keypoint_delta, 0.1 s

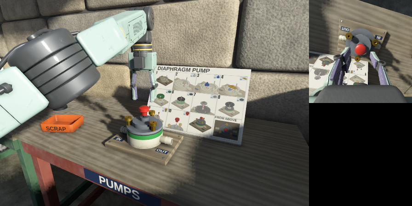R -40 177 599, 0 100 0, -97 0 24, 54. Base. Camera 372, 0 33 95, 100 1 0

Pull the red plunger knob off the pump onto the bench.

R498511500501500500501500500
